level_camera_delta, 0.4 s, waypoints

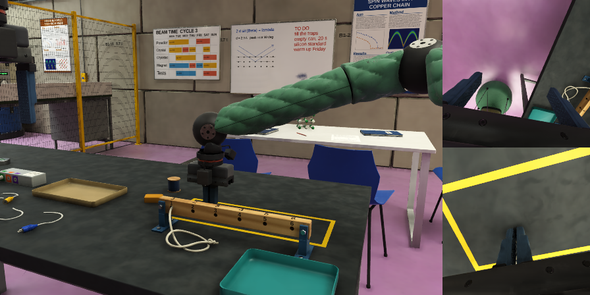R -25 338 898, 1 100 0, 91 -1 -41, 4. L -301 57 472, 0 100 0, 35 0 94, 110. Camera 1202, 0 19 98, 100 -1 0

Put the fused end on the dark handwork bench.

R500500500500500500526 L500500500
